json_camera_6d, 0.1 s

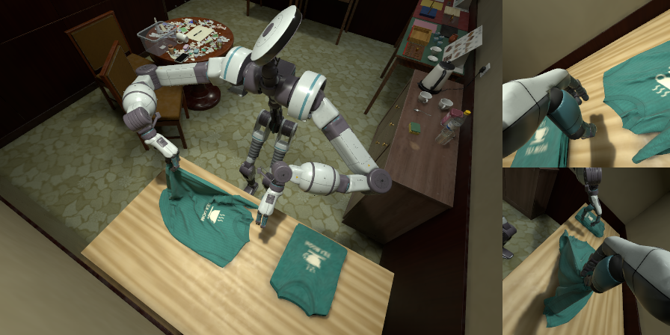R -381 -18 1107, -11 63 77, 86 45 -25, 0, tips 15 58 150, 30 71 156, 5 76 157. L 58 233 1121, -7 61 79, 33 -73 60, 61, tips 21 -17 153, 30 -98 154, 6 -98 155. Base. Camera 2012, 5 -56 -83
{"right": {"position": [-0.381, -0.018, 1.107], "rotation": [0.504, -0.629, 0.591, 0.856, 0.454, -0.247], "gripper": 0.000, "thumb": [0.015, 0.058, 0.150], "index": [0.030, 0.071, 0.156], "middle": [0.005, 0.076, 0.157]}, "left": {"position": [0.058, 0.233, 1.121], "rotation": [-0.942, -0.300, 0.150, 0.328, -0.732, 0.596], "gripper": 0.061, "thumb": [0.021, -0.017, 0.153], "index": [0.030, -0.098, 0.154], "middle": [0.006, -0.098, 0.155]}, "base": [0.000, 0.000, 0.000]}

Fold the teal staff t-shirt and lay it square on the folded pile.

{"right": {"position": [-0.381, -0.019, 1.106], "rotation": [0.505, -0.628, 0.593, 0.855, 0.456, -0.246], "gripper": 0.000, "thumb": [0.026, 0.085, 0.135], "index": [0.029, 0.041, 0.142], "middle": [0.007, 0.055, 0.147]}, "left": {"position": [0.068, 0.234, 1.141], "rotation": [-0.942, -0.298, 0.153, 0.330, -0.741, 0.585], "gripper": 0.061, "thumb": [0.021, -0.017, 0.153], "index": [0.031, -0.099, 0.154], "middle": [0.006, -0.098, 0.155]}, "base": [0.000, 0.000, 0.000]}
